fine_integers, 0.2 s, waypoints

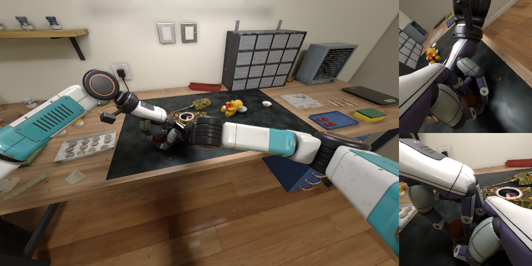R 556 44 13, 9 73 -68, 99 -13 -1, 13, tips 16 21 121, 16 66 123, 7 32 70, -8 28 65, -17 31 57. L 553 47 38, 0 0 -100, -13 99 0, 20, tips 16 -26 123, 24 -61 123, 6 -61 122, -8 -29 64, -17 -31 57. Camera 185 -17 357, 74 -15 -66, -20 -98 0
55574,4361,1283,-18684,-16274,-8036,1335,1552,2078,12146,1624,6619,12286,683,3205,6991,-846,2831,6490,-1739,3084,5650,55273,4743,3836,-1983,31316,-50,2024,1631,-2592,12258,2369,-6140,12265,635,-6092,12165,-759,-2861,6419,-1682,-3107,5661

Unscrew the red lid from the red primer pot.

55533,4167,1283,-18565,-16239,-8261,1665,1552,1678,12146,1724,6819,12286,678,3206,6978,-752,2831,6477,-1689,3090,5756,55312,4777,3278,-3348,31203,-46,441,2207,-6008,10756,2080,-4618,11787,529,-4992,11666,-873,-2949,6396,-1635,-3084,5778
